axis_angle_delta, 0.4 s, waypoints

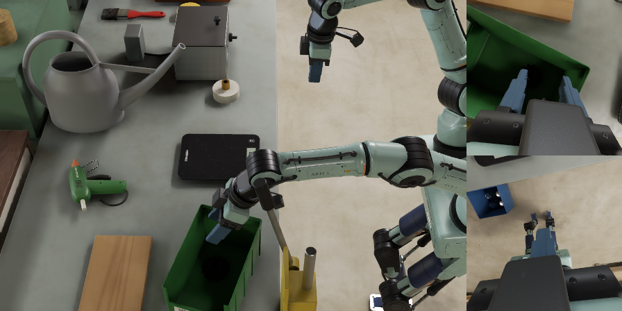R 364 -99 231, 4 0 -100, 0 -100 0, 0. L 598 306 134, 48 -1 -88, -1 -100 0, 52. Camera 499 1141 1262, 4 -68 -73, -100 -4 -2

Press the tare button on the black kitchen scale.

right position: 8.7 1.4 -6.6; rotation: 0.03 -1.00 0.01 3.4
left position: -1.3 -1.9 6.6; rotation: -0.03 -1.00 0.01 3.9
